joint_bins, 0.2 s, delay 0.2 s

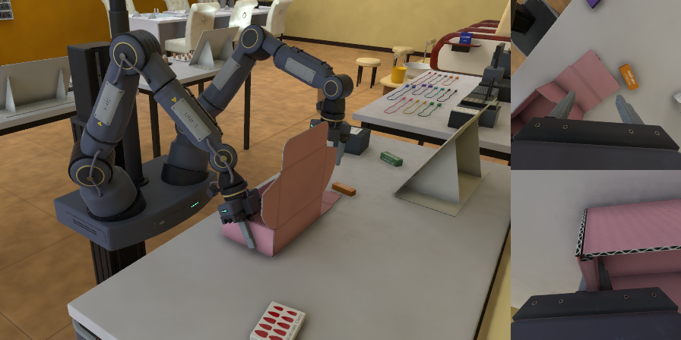R joints -46 39 -31 110 -28 19 45, 509 -77 802, 45 -1 -89, 1 100 0, 9. L joints 6 28 6 78 -20 77 -40, 509 276 902, -5 -6 -100, 71 70 -8, 76. Torso joints 383. Base. Camera 1012 -803 1409, -52 74 -42, 81 58 3

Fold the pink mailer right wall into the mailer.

128 128 128 128 128 128 128 0 133 130 113 137 128 106 169 176 128 128 128 128
